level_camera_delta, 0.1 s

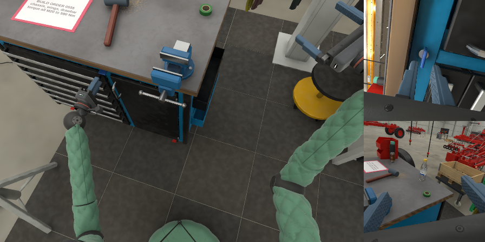R 345 429 452, -54 7 84, 77 -37 52, 110. L -383 887 582, 32 0 95, 0 100 0, 21. Camera 1771, 0 92 40, 100 0 0

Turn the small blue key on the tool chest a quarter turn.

R500500500 L506498519
